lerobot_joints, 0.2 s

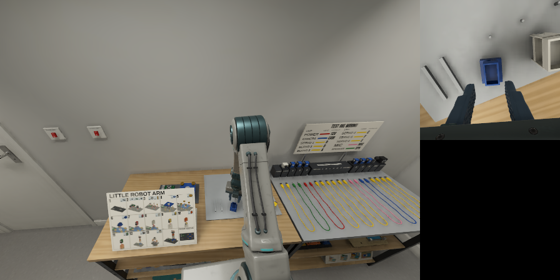R joints 1 40 -9 123 19 18 -3, 468 -64 101, 0 0 -100, -40 -92 0, 39. Torso joints 589. Base. Camera 11 139 858, 81 -10 -57, -12 -99 0
{"j1.pos": 1.3, "j2.pos": 40.2, "j3.pos": -9.0, "j4.pos": 122.7, "j5.pos": 19.0, "j6.pos": 18.4, "j7.pos": -2.8, "grip.pos": 35, "t1.pos": 588.8, "forward.pos": 0.0, "left.pos": 0.0, "turn_left.pos": 0.0}

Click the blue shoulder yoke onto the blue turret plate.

{"j1.pos": 2.5, "j2.pos": 42.1, "j3.pos": -7.7, "j4.pos": 122.8, "j5.pos": 19.3, "j6.pos": 16.0, "j7.pos": -3.8, "grip.pos": 35, "t1.pos": 588.9, "forward.pos": 0.0, "left.pos": 0.0, "turn_left.pos": 0.0}
